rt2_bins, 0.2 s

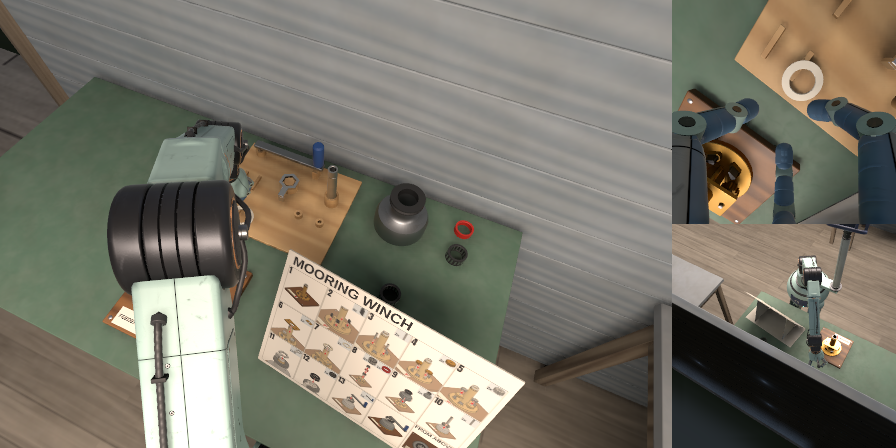R 511 363 114, 7 19 -98, 14 -97 -18, 49, tips 0 -34 146, 28 16 146, -27 16 146. Base. Camera 144 -37 867, 48 18 -86, 40 -92 4

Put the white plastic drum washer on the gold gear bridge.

0 145 129 107 132 130 108 159 128 125 129 133 130 129 123 131 130 128 128 128
